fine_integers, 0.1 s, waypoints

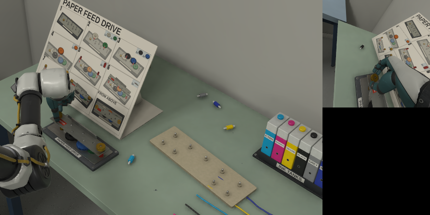R 569 -404 54, 2 -1 -100, 99 -15 2, 27, tips 15 26 124, 23 68 125, 6 68 125, -10 40 66, -22 39 60. Base. Camera -628 -332 1042, 74 -24 -63, -28 -96 5
56918,-40415,5443,23693,20324,200,2733,1512,2554,12419,2331,6774,12547,626,6800,12504,-999,4023,6619,-2160,3928,5993,0,0,0

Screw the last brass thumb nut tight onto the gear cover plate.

56893,-40371,5492,23084,21035,210,2659,1490,2583,12427,2328,6688,12498,627,6783,12454,-929,4018,6585,-2187,3970,5915,3,-5,-4
